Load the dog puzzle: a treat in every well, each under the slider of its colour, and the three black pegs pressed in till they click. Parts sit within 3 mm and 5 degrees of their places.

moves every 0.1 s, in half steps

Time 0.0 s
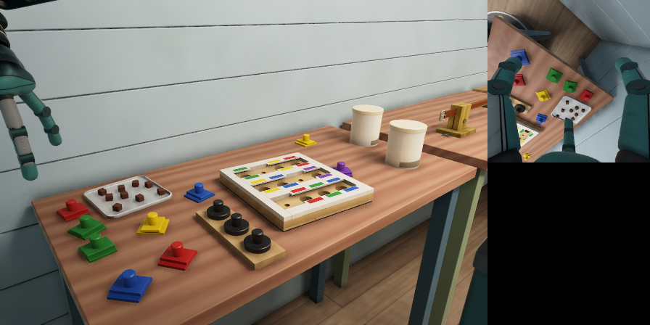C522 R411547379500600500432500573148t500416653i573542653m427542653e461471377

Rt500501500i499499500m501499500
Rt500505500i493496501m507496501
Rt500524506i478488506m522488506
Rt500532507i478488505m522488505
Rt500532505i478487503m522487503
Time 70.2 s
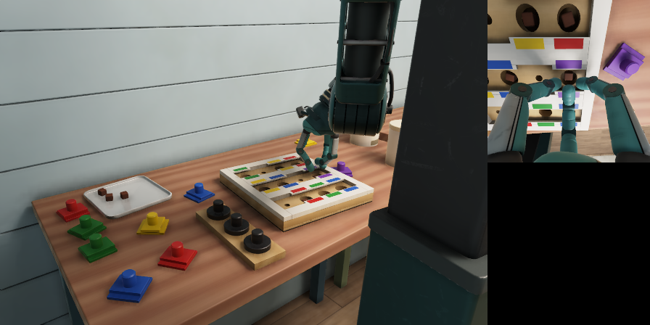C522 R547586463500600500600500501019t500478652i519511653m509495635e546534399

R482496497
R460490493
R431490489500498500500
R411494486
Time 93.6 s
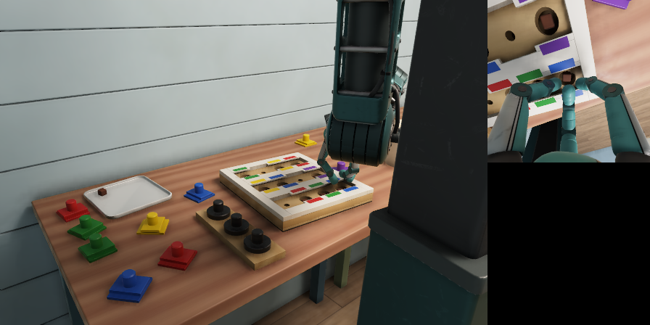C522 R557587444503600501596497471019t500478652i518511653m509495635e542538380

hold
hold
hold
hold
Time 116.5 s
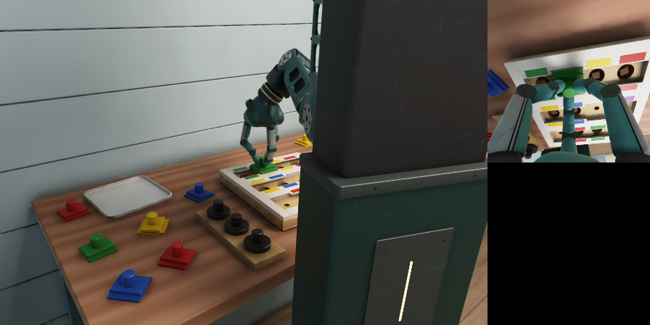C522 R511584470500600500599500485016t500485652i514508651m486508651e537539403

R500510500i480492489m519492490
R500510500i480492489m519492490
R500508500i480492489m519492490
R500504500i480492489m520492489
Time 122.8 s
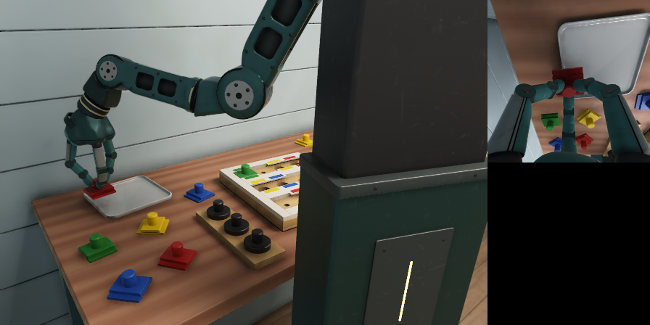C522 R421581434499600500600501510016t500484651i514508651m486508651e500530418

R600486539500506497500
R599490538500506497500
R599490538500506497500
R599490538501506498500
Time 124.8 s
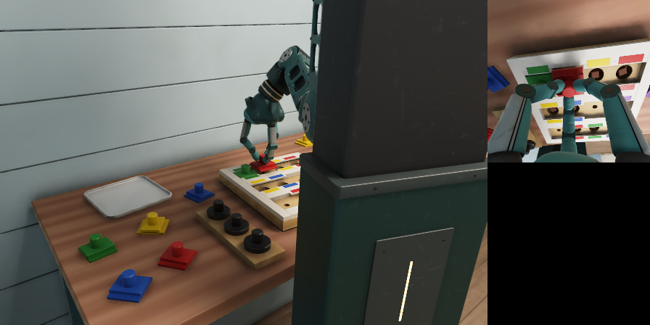C522 R511582470500600500599500488016t500484651i514508651m486508651e537539404

hold
hold
R502502501
R502506501
R500508500
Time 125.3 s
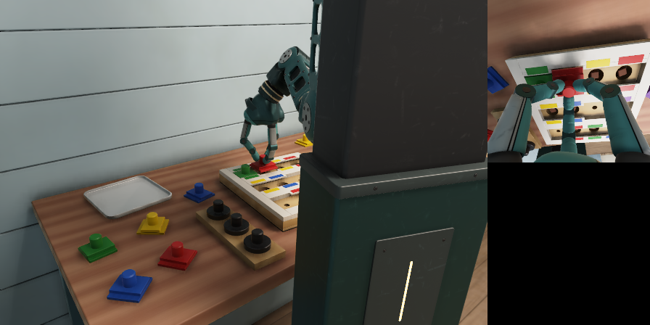C522 R511583470500600500599500488016t500484651i514508651m486508651e537539404

R501508498
R501508498
R500510500
R500510500
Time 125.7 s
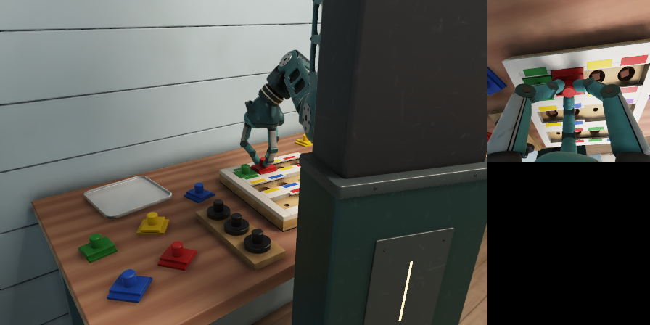C522 R511585470500600500599500488016t500484651i514508651m486508651e537539404

R500510500
hold
R500502500
hold
R500500500
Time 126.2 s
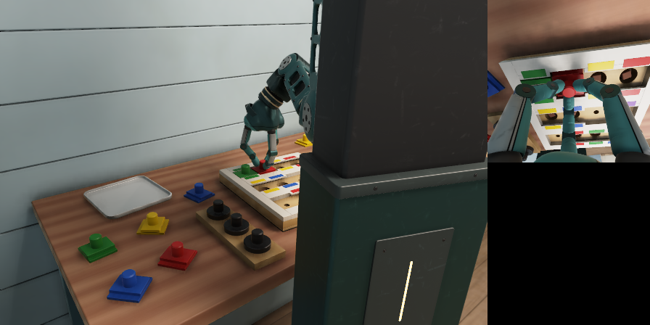C522 R511586470500600500599500488016t500484651i514508651m486508651e537539403

hold
R505500504t500513493i484491490m517492490
R516500509i485492491m516492491
R530500517t500512494i485492492m515493492
R544500525i485492492m515493492
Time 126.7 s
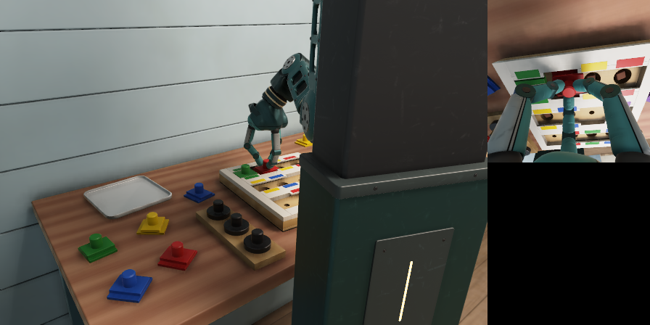C522 R515586472500600500599500488016t500484651i514508651m486508651e536539405

R552500531503500500500m516492491
R556500532m516493491
R555500531i485492492m515493492
R555500531i485492492m515493492
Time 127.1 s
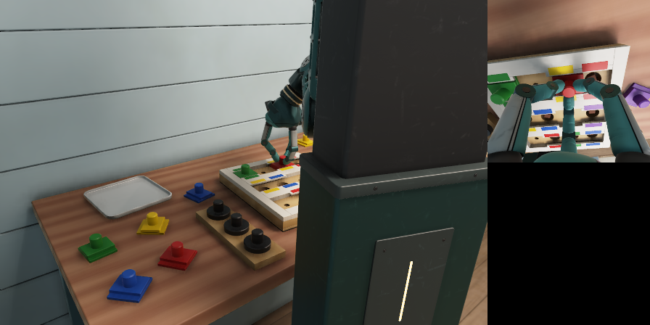C522 R526586479500600501599501488016t500484651i514508651m486508651e537539411

R547500527i485492492m515493492
R536500522i485492492m515493492
R522500514i485492492m515493492
Ri485492492m515493492
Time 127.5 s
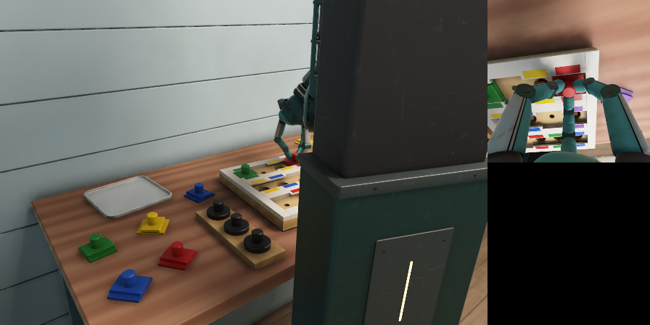C522 R534586484500600501599500488016t500484651i514508651m486508651e538538417

Rt500511494i485493492m515493492
Ri485493492m515493492
Ri485493492m515493492
Rt500506497i492496496m508497496
R500498500t500500501i499500500m501500500
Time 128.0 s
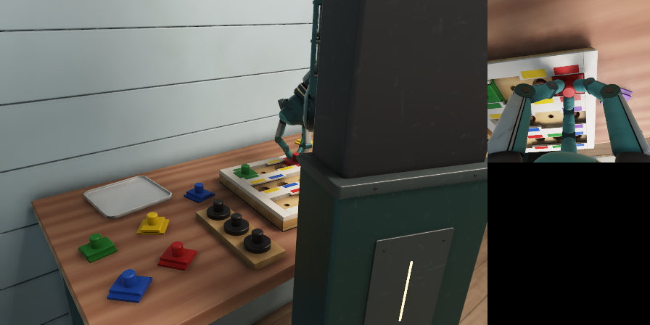C522 R535586484500600501599500488017t500484651i514508651m486508651e538538417

R500486500t500499500i501500500m499500500
R500466500t500499500i501501500m499501500
R505458514500508500500t500498499i502501499m498501499
R511464538500522500500t500495500i504502500m496502500
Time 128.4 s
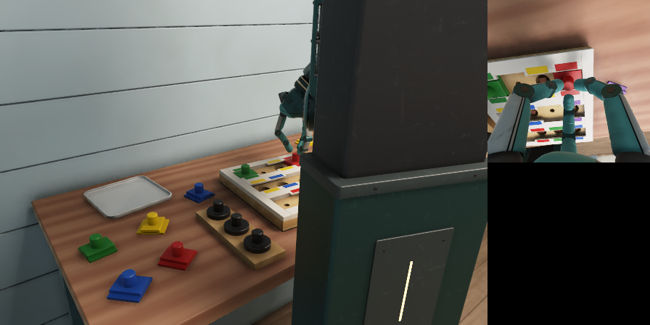C522 R535580484500600501599500486020t500482652i516509652m484509651e539538419

R516478559499532502500t500489501i509505501m491505501
R517494565499536502500i509505501m491505501
R518504563500536500500
R518506560501536498500t500497500
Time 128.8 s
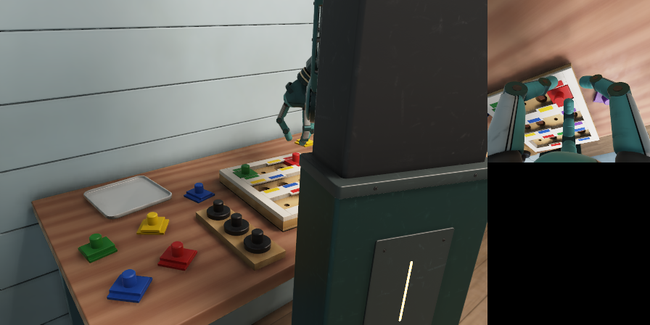C522 R538578498500600500592501461041t500471652i525514652m475514652e541536428

R515506556501538498500
R514508555500538500500
R514508555500536500500
R515508556503536500500
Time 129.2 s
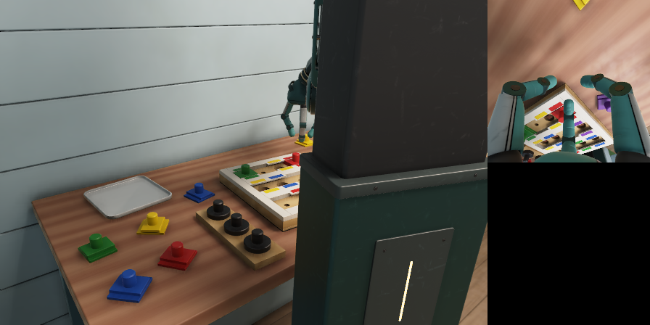C522 R542580510500600500578500437043t500470652i526515652m474515652e542534436

R515508556503536500500
R514508555500536500500
R514506555500536500500
R514506555501536498500
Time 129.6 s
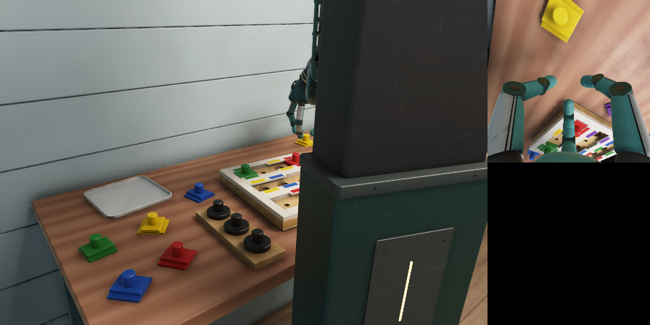C522 R545581522500600500558500418043t500470652i526515652m474515652e543531444

R515508556501536498500
R516510559502536501500
R516510562502536501500
R518510563501536498500
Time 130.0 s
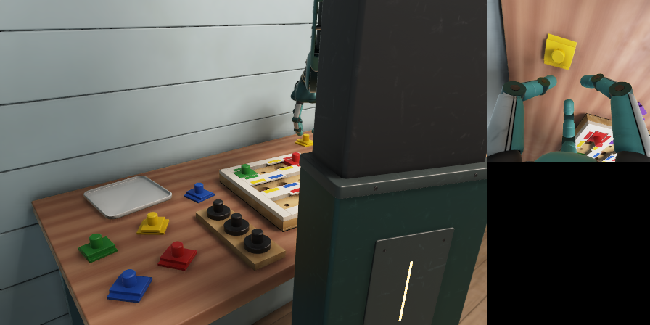C522 R548584535499600500533500406043t500470652i526515652m474515652e544525454

R515512556501532498500
R511516543501524498500
R505514526501516498500
R503506510
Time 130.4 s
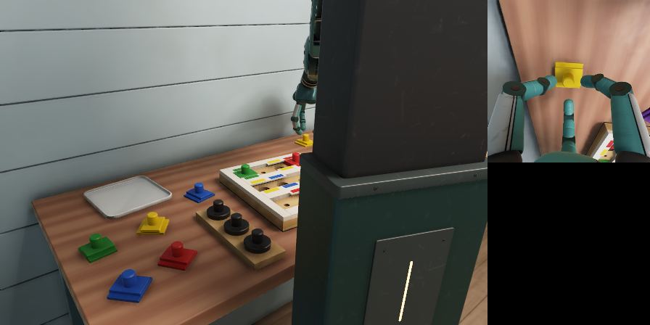C522 R551587545500600500515500401043t500470652i526515652m474515652e544518463

R502500501
hold
hold
R502512501t500505500i495497500m504497500
